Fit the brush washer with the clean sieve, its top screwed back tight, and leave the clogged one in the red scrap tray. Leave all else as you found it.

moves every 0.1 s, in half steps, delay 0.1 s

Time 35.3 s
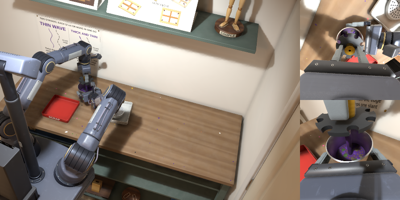C546 R430869630458541581589500546108e480785538 L431843627500600500513500401042e392762563

L500498498500610500500
L500498498500608500500
L499498496500610500500
L499498496500610500500
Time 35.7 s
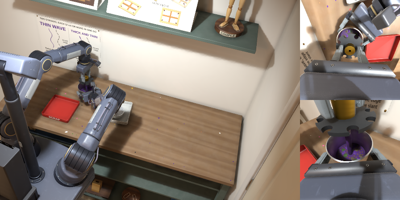C546 R430869630458541581589500546108e480785538 L431843627500600500438500421042e388762566

L500498498500608500500
L500500498500610500500
L500498498500608500500
L499498496500610500500
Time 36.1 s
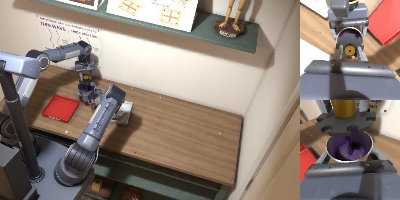C546 R430869630458541581589500546108e480785538 L431843627500600500401500490042e384763568

L500498498500606500500
L500498498500610500500e480514519
L500498498500608500500
L499498496500608500500
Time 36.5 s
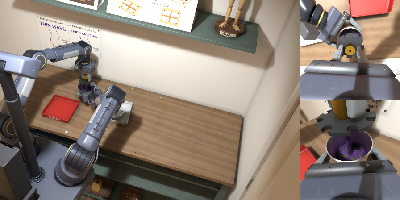C546 R430869630458541581589500546108e480785538 L431843627500600500422500562042e379764571

L499500496500610500500
L500500498500608500500
L500498498502608500500
L500498498502608500500
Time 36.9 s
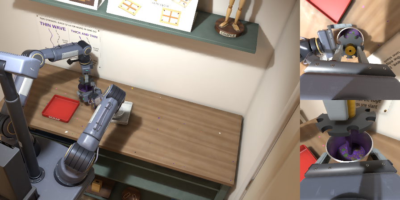C546 R430869630458541581589500546108e480785538 L431843627500600500491500600042e376766574

L499498496500608502500
L500500498500610502500
L500498498500608500500
L500498498500608500500
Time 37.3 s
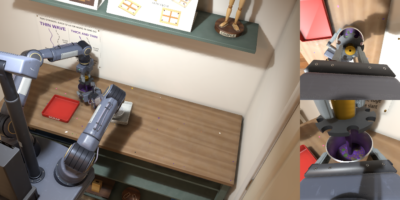C546 R430869630458541581589500546108e480785538 L431843627500600500564500577042e374768576

L500498498500608500500
L499498496502608500500
L499498496500610500500
L499498496500608500500
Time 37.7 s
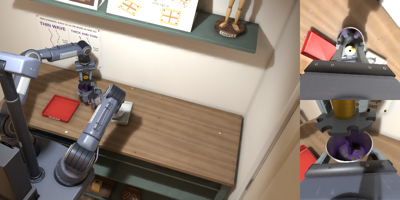C546 R430869630458541581589500546108e480785538 L431843627500600500600500508042e372770577

L500500498500610500500
L500500498500608500500e491522514
L502498498500584500500
L500498498500542500500
